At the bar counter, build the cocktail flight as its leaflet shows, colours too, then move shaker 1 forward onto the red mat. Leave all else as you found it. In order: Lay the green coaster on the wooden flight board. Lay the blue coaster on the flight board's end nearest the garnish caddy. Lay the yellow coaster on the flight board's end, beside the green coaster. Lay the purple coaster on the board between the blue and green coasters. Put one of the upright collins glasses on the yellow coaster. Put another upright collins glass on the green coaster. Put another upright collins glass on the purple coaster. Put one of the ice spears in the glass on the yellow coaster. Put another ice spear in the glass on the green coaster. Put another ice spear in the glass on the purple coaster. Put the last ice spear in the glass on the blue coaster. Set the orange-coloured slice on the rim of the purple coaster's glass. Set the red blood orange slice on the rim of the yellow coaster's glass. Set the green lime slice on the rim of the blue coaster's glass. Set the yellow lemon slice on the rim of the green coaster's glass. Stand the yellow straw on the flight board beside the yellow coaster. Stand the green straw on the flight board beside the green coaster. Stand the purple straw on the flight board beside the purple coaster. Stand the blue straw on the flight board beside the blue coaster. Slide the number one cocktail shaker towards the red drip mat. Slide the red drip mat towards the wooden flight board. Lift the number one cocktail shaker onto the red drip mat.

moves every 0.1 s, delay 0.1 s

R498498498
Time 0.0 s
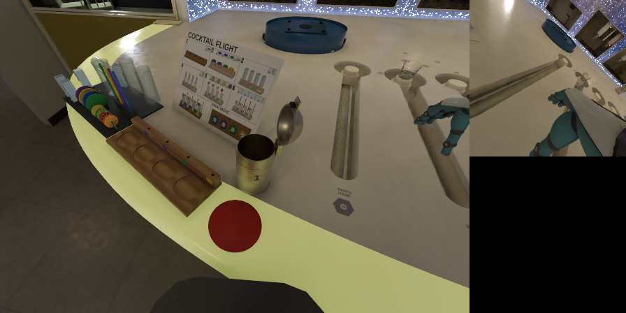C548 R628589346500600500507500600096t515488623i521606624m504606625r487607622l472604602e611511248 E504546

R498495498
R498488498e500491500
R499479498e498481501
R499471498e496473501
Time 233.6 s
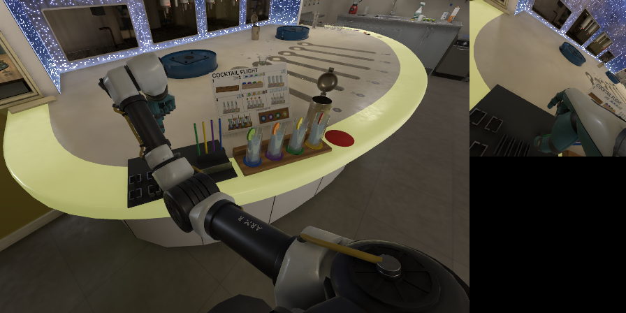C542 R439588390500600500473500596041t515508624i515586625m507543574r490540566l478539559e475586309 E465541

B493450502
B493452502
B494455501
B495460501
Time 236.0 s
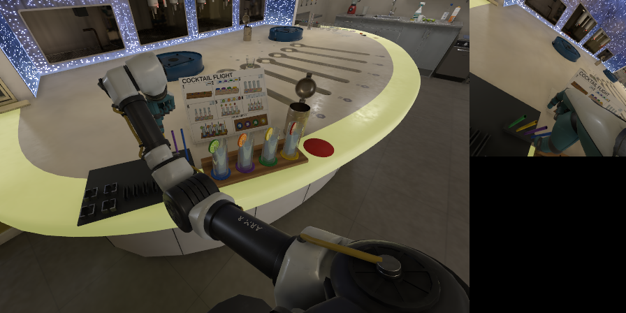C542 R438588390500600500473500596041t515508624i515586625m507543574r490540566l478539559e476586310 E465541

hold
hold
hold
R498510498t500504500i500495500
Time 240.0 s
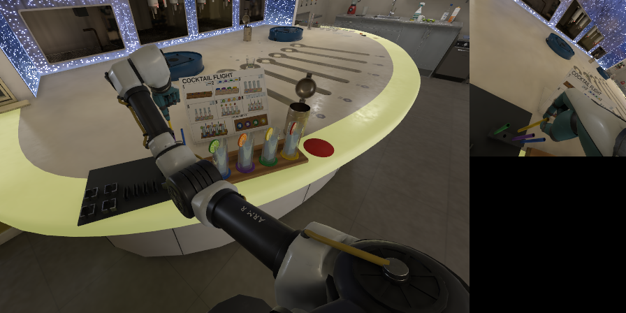C542 R443585400504600502480498598000t515537624i516555625m507545563r490542556l478541551e478580314 E465541

R548495531506510495500
R552496525506511495500
R554498519505511495500
R556498515505511495500
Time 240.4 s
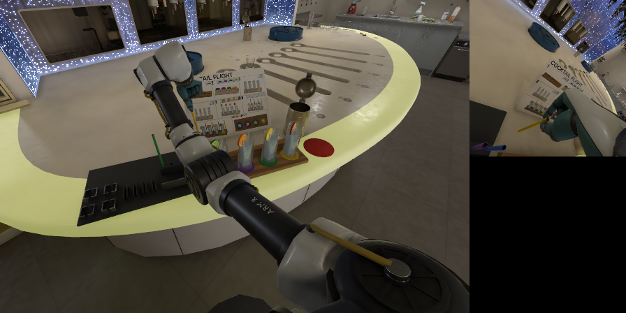C542 R462584412511599508494493600000t515537624i516555625m507545563r490542556l478542551e485579321 E465541

R557499512505511494500
R558500510505511494500
R558500508505510495500
R558500506505510495500
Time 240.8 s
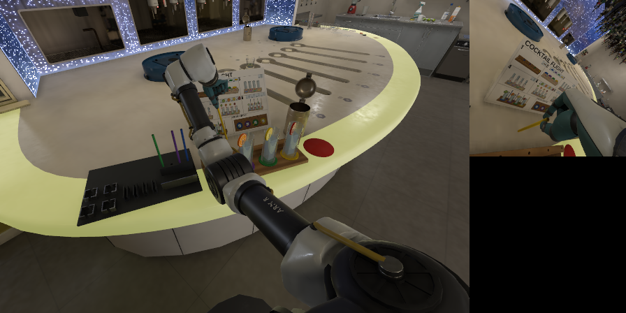C542 R485585417519597512508486599000t515537624i516555625m507545563r490542556l478542551e495584325 E465541

R558500505504509495500
R558501505504509495500
R559501505504509495500
R558501505504509496500
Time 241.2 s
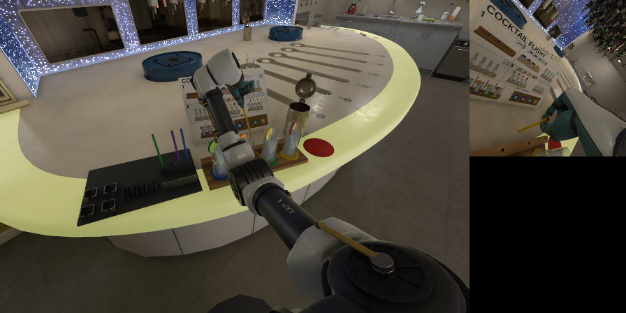C542 R509586420527595515519480596000t515537624i516555625m507545563r490542556l478542551e508590327 E465541

R558501505504509496500
R558501506503508496500
R556502507503507496500
R552502508503507496500
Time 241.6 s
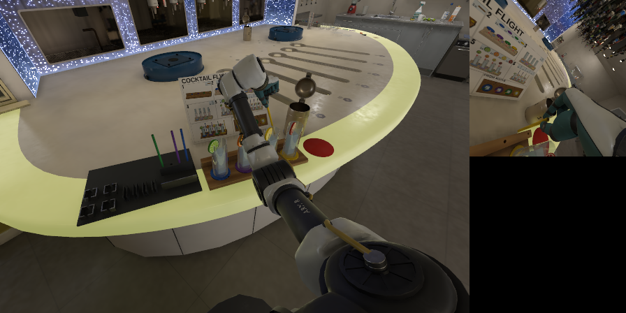C542 R532587423534593516529474592000t515537624i516555625m507545563r490542556l478542551e522593329 E465541

R542503507503506497500
R529503505503505497500
R515507502
R505510500
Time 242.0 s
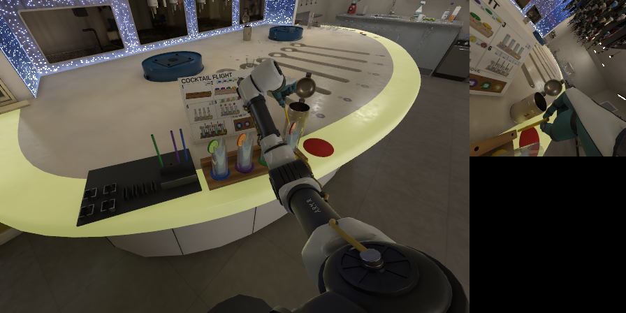C542 R547589426539591516534470589000t515537624i516555625m507545563r490542556l478542551e533593329 E465541

R500507499
hold
hold
Rt502508497r500501500
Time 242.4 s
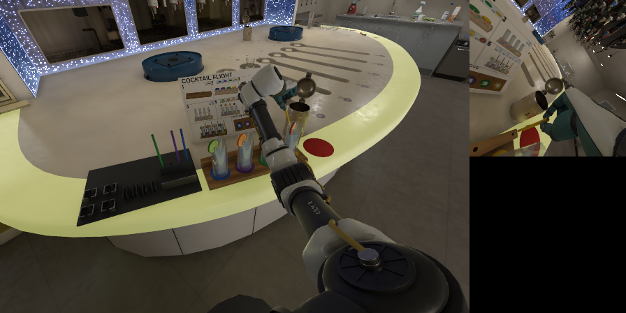C542 R548592426539591516534469589000t515537624i516555625m507545563r490542556l478542551e534595328 E465541

hold
hold
hold
hold
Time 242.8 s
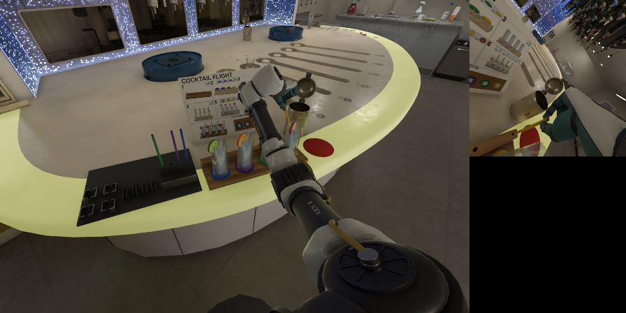C542 R548592426539591516534469589000t515537624i516555625m507545563r490543556l478541551e534595328 E465541

hold
hold
hold
R498500498500501501500
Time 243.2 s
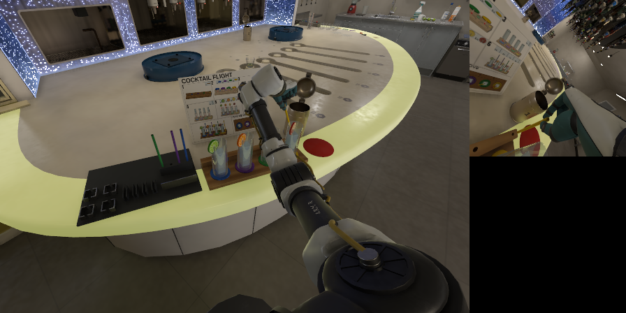C542 R548592426539591516534469589000t515537624i516555625m507545563r490543556l478541551e534595328 E465541

R497502498500501502500
R494503497
R492503496
R491502495
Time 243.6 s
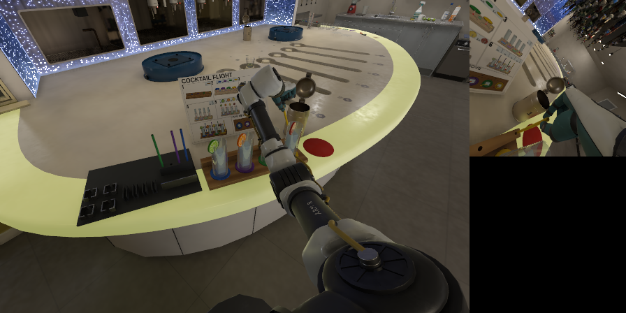C542 R546593426538591516536470588000t515537624i516555625m507545563r490543556l478541551e534595328 E465541

R493501495
R502498499498500504500
R512495503496500509500
R521492507495500513500
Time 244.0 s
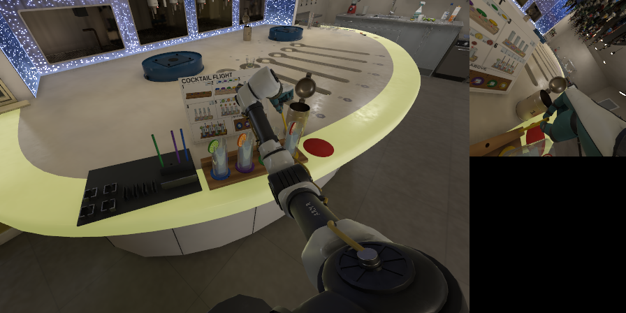C542 R545594426535593514537472589000t515537624i516555625m507545563r490543556l478541551e533596328 E465541

R523494506495500513500
R516496504497500509500
hold
hold
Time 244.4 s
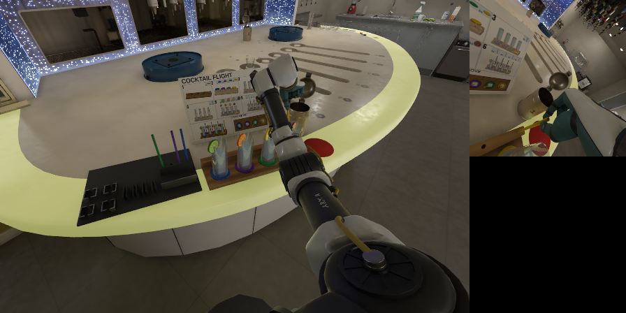C542 R551592428521597510540483590000t515537624i516555625m507545563r490543556l478541551e538589332 E465541

hold
R499496498
R499492498500500499500
R498492498501500497500
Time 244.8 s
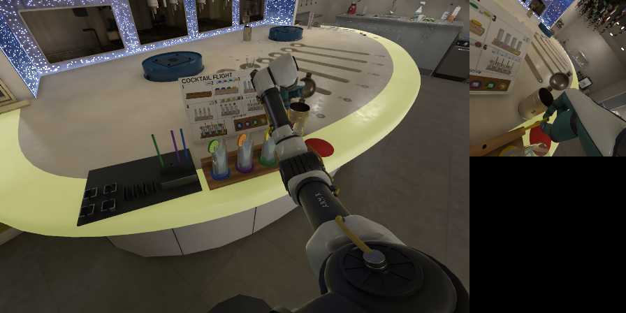C542 R551592428521597509540483590000t515537624i516555625m507545563r490543556l478541551e539588332 E465541

R496495497502500496500
R494498496502499495500
R494500496502499494500
R494501496502500494500
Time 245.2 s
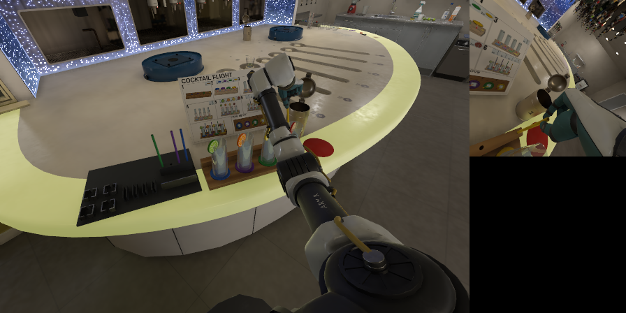C542 R550591427526596511538479590000t515537624i516555625m507545563r490543556l478541551e537589331 E465541

R494501496502500494500
R494500496502500495500
R495500496502500495500
R495500497502500495500
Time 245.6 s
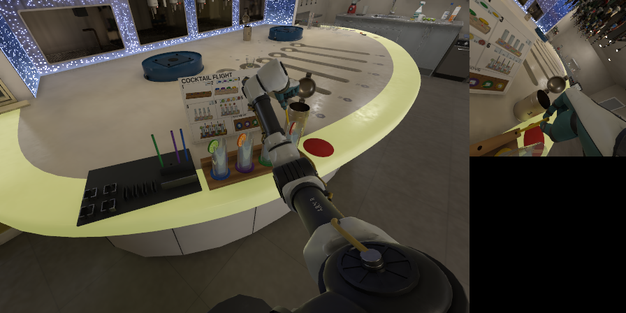C542 R548592427533593514536474589000t515537624i516555625m507545563r490543556l478541551e535592330 E465541

R496500497502500495500
R497499497
R498499498501500498500
hold
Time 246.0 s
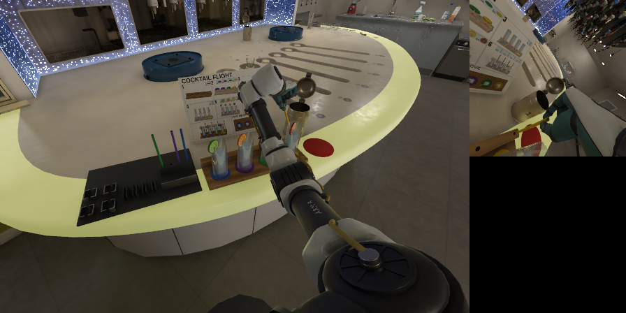C542 R547592426538591516535470589000t515537624i516555625m507545563r490543556l478541551e534595329 E465541

R500498498
hold
hold
R500501498
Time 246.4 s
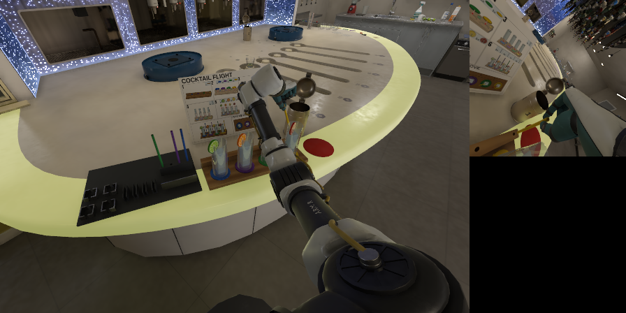C542 R547592426539591516535470589000t515537624i516555625m507545563r490543556l478541551e534595328 E465541

R500503498501500500500
R497504497
R493502496
R491502495
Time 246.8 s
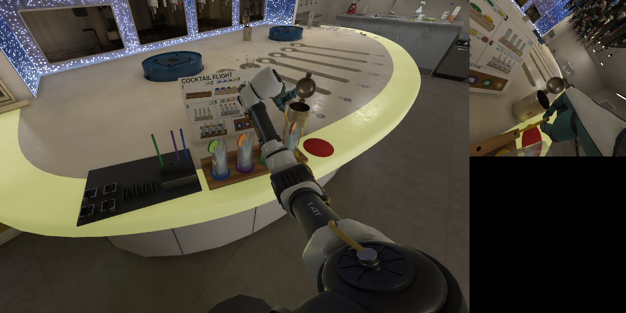C542 R547594426539591516535469588000t515537624i516555625m507545563r490543556l478541551e534596328 E465541

R493501495
R502498499498500504500
R512495503496500509500
R521492506495500513500
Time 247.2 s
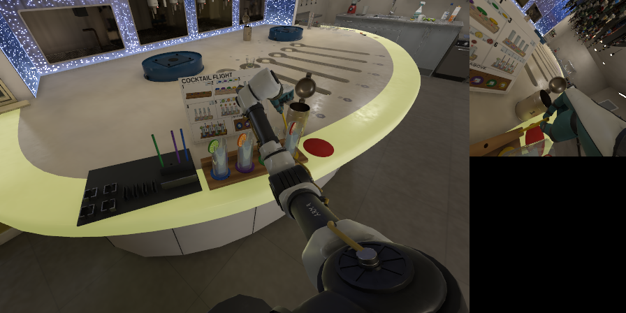C542 R546595426536592515536472589000t515537624i516555625m507545563r490543556l478541551e533597327 E465541

R522493506496500513500
R515495503497500509500
R505497500
hold
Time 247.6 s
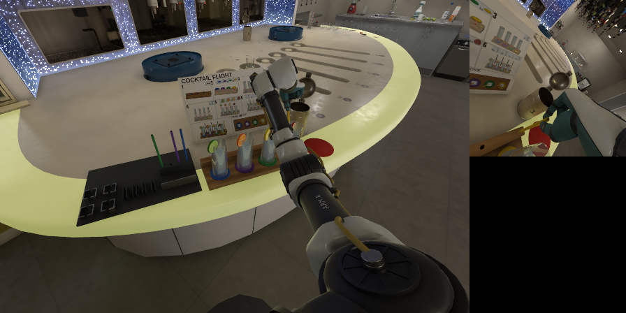C542 R552594428522597510539482590000t515537624i516555625m507545563r490543556l478541551e539590331 E465541

hold
hold
hold
R511497502499500505500
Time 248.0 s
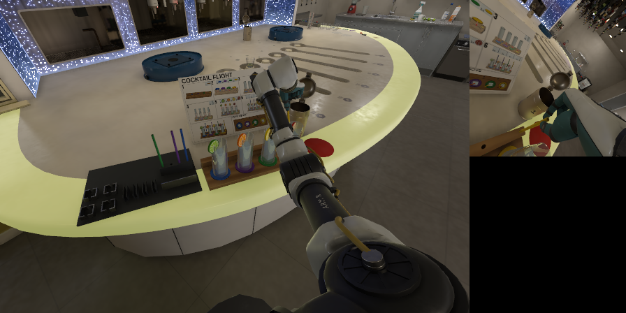C542 R552593428522597510539482590000t515537624i516555625m507545563r490543556l478541551e539590331 E465541

R521497507497500511500
R527499509495500514500
R525504508495500514500
R518507505496500510500
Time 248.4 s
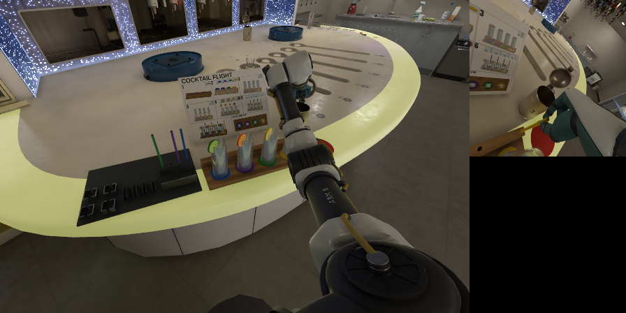C542 R559594431508600505541492591000t515537624i516555625m507545563r490543556l478541551e543584333 E465541

R509508501498500505500
R502507499
R500506498
hold
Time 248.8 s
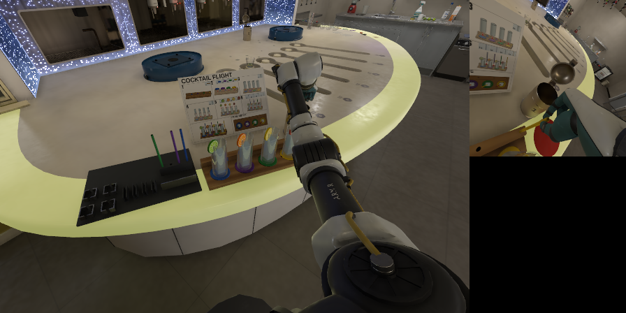C542 R562598432501600502541498591000t515537624i516555625m507545563r490543556l478541551e545580334 E465541

hold
hold
Rt501506498i501494498
Rt500502500i500498500
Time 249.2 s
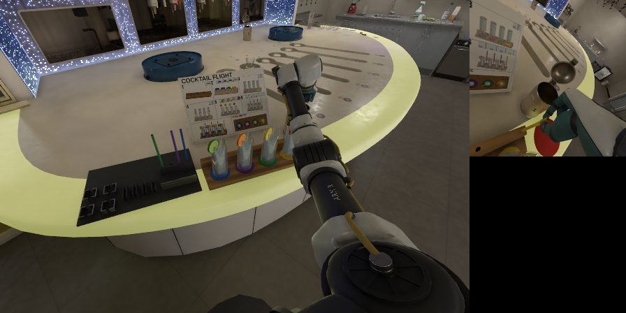C542 R562598432501600502541497591000t515537624i516555625m507545563r490543556l478541551e546580334 E465541

Rt500499500i500501500
Rt500497500i500503500
Rt500495500i499505500
Rt500491500i499510500m500498503r500498503l500499504
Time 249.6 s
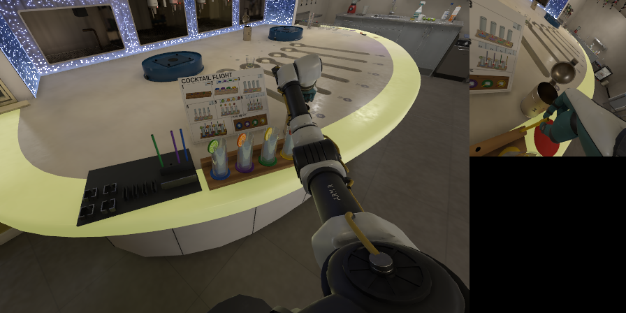C542 R562598432501600502541497591002t515535624i516557625m507545563r490543556l478541551e546580334 E465541

Rt500494500i499508500m500499504r500498506l500499503
Rm499499507r500500505l501498505
Rm499500504r500500502l500500503
Rr500500502l500500503
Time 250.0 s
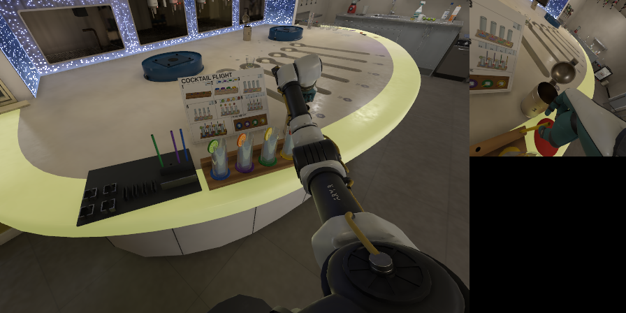C542 R562599432501600502541497591012t515528624i515567625m506544569r490542561l478540555e545581333 E465541

R500496498m500500502r500500502l500500502
R500488498r500500502
R499479497m500500502r500500502l501500501
R496477496m500500502l501500501
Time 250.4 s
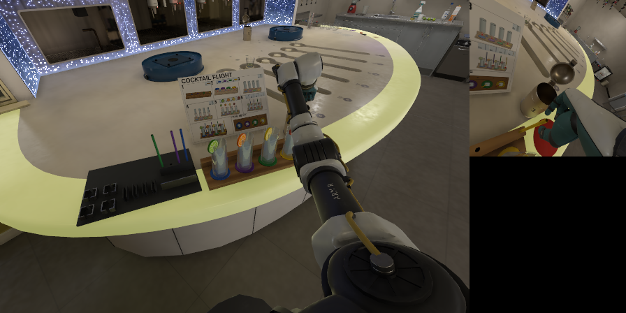C542 R562596432501600502541497591013t515528624i515567625m506543571r490541564l478540558e545580334 E465541

R492482495500498501500m500500502
R481487491500497501500m500500502r500499501l500499501
R470489487500495500500m500500502
R456490483500494500500r500499501
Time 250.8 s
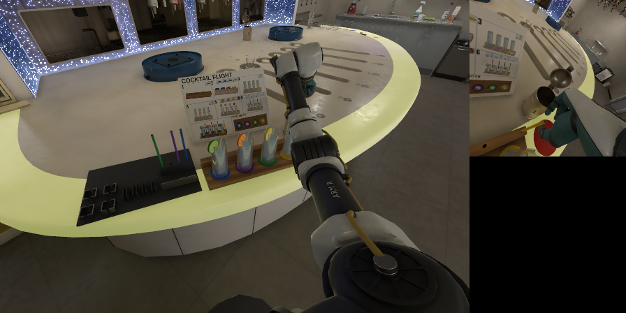C542 R557590430501600503539497592012t515528624i515567625m506543573r490541565l479539559e544578335 E465541

R448491480500493500500
R444493479499492500500
R443494480499491500500
R443495481499490500500
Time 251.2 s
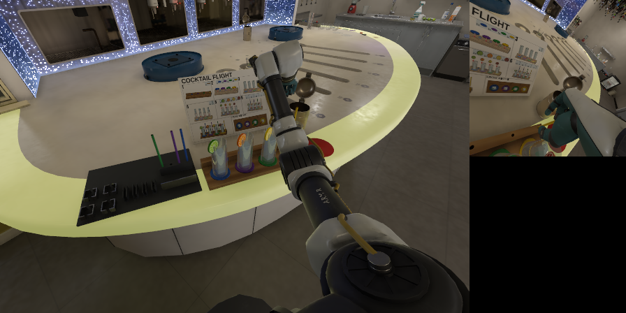C542 R538588424501600503529497596012t515528624i515567625m506543574r490540566l478539559e538585333 E465541

R443496481499490500500
R444497482499490500500
R443498482500490501500
R442499481500490501500
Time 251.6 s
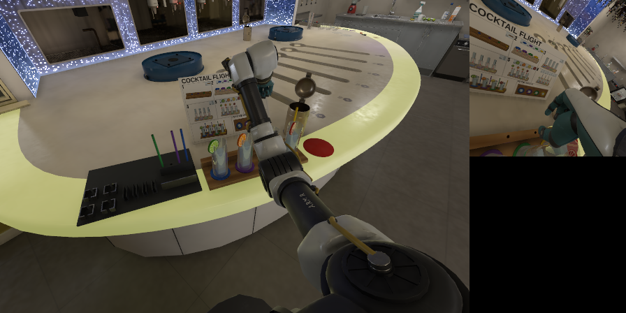C542 R516587417501600502516498599012t515528624i515567625m506543574r490540566l478539559e526589331 E465541

R443500481499490500500
R443499481499490500500
R444499481499490500500
R444499480500491500500
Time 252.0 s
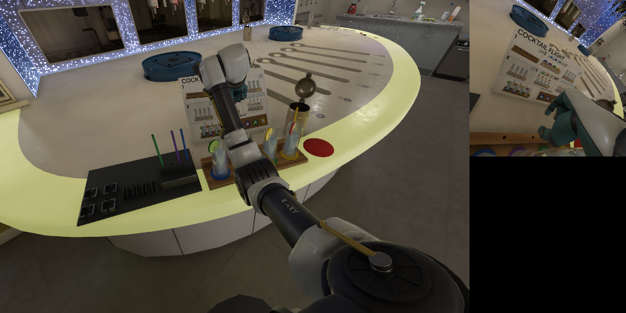C542 R493587410500600501503499600012t515528624i515567625m506543574r490540566l478539559e511591328 E465541

R444500480500491500500
R443500479500492501500
R444500479500492501500
R444499478500492500500
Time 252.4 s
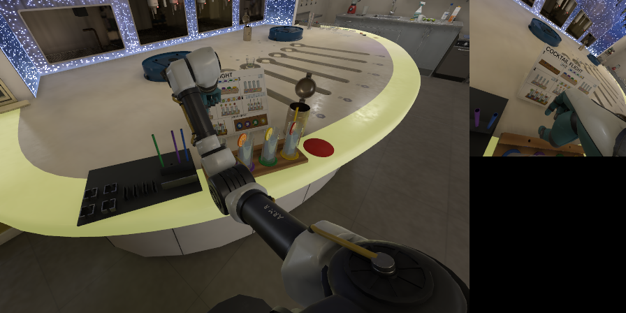C542 R471588403500600501491499600012t515528624i515567625m506543574r490540566l478539559e497591322 E465541

R445499477500493500500
R445498477500493500500
R446499476499494500500
R447498476500494500500
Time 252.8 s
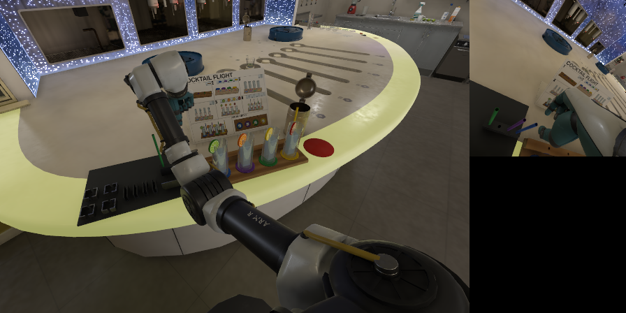C542 R450588395500600501481499598012t515528624i515567625m506543574r490540566l478539559e483588315 E465541

R450499477500495501500
R461499481500495501500
R473500486500496500500
R486505492
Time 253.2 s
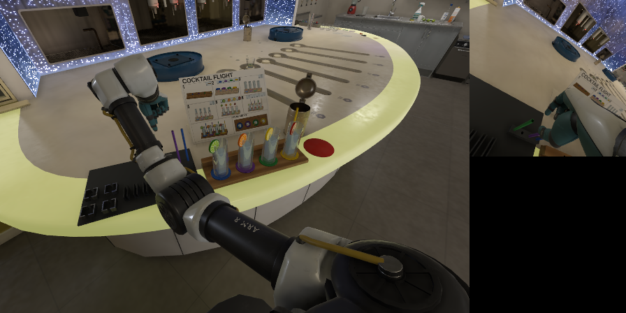C542 R432588388500600500474500597012t515528624i515567625m506543574r490540566l478539559e474584308 E465541

R494509496
R499508498
hold
hold
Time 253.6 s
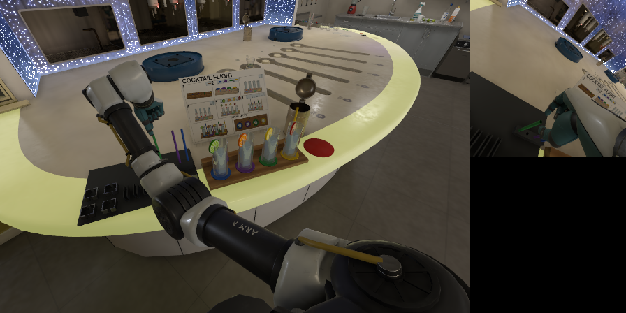C542 R429592387500600500473500596012t515528624i515567625m506543574r490540566l478539559e473585306 E465541

R500498498
hold
hold
hold
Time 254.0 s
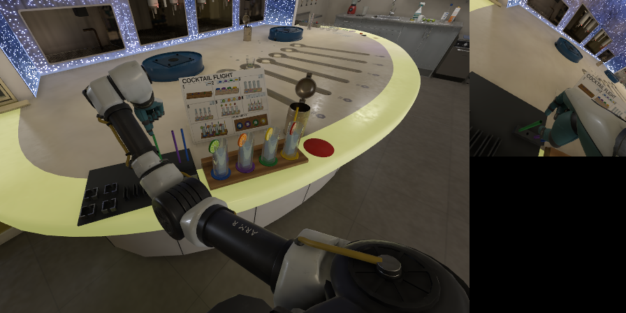C542 R429592387500600500473500596012t515528624i515567625m506543574r490540566l478539559e473585306 E465541

hold
R500507499
R500515499
R500520499
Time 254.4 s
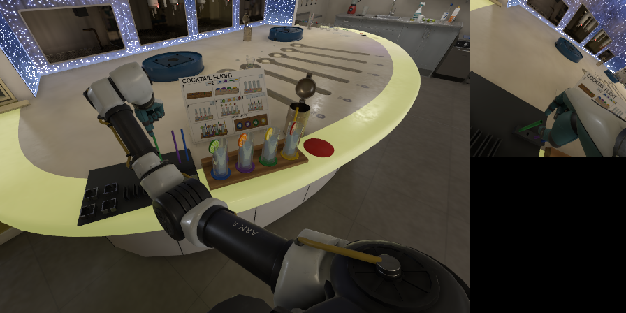C542 R429593387500600500473500596012t515528624i515567625m506543574r490540566l478539559e473585306 E465541

R500517499
R500509499
R500503498
hold
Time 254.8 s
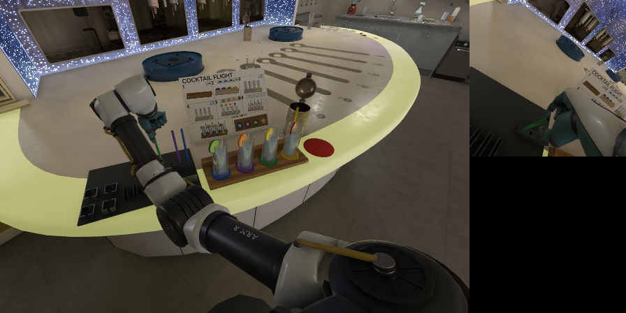C542 R430600387500600500473500596012t515528624i515567625m506543574r490540566l478539559e474589304 E465541

hold
Rt500504500i500495500
hold
Rt500504500i500495500
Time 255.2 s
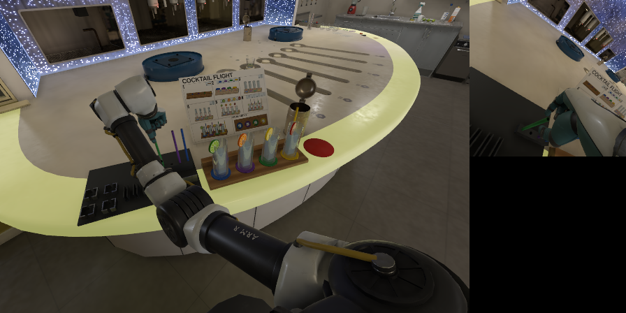C542 R430600387500600500473500596009t515530624i515564626m506543574r490540566l478539559e474589304 E465541

Rt500503500i501495500
Rt500503500i501495500
Rt500503500i501494500
Rt500504500i500495500
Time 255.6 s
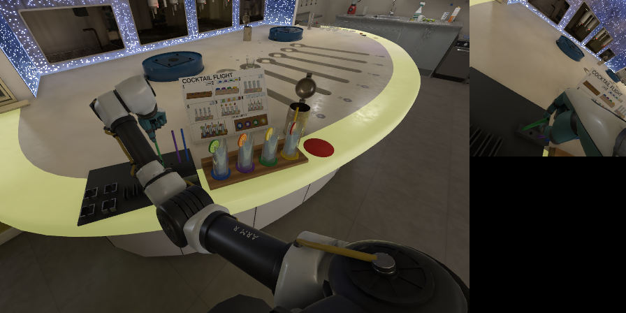C542 R430600387500600500473500596002t515534624i516558626m506543574r490540566l478539559e474589304 E465541

Rt500504500i501494500
Rt500501500i500497499
Rt500504498i501494497m500500499r500500499l500500499
Rt501508497i502491496m500500497r500500497l501500497
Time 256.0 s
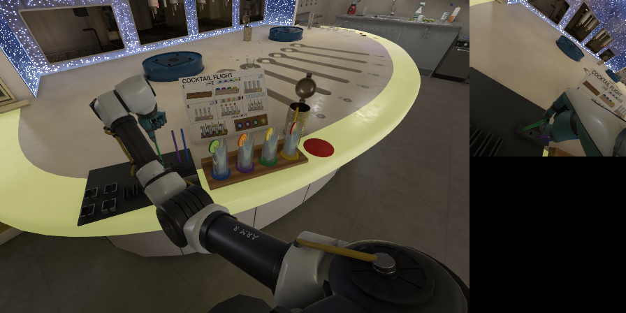C542 R429599387500600500473500596000t515534625i516554626m506543574r490540566l478539559e474589304 E465541

Rt501510497i501493497
Rt501510497i501492497m500500497r500500497l501501497
Ri501491497m500500497r500500497l501501497
Rt501509498m500500497r500500497
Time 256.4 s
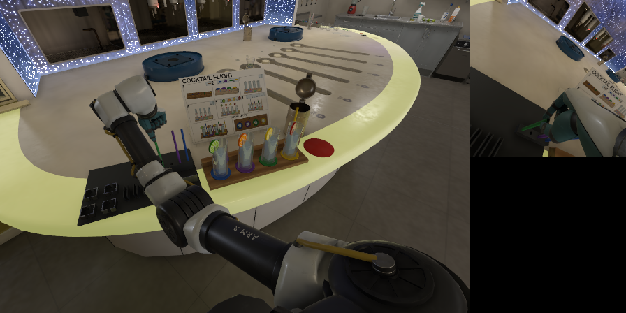C542 R429600387500600500473500596000t515536624i516554626m506543570r490540562l479539556e474589304 E465541

Rm500500497r500500497l500500498
hold
R500496499m500500497r500501497l500501498
R500487499t501506498i501493498m500500497
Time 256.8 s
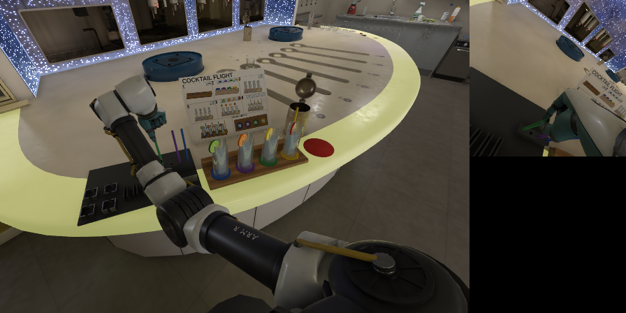C542 R430600387500600500473500596000t515536624i516554626m506543567r491540559l479540553e474589304 E465541

R500476499t502504499i501495499m500501499r499502500l500501500
R500469498m500501501l500500501
R501468499i501494498m500500502r500500502l500500502
R503475503500501499500m500500502
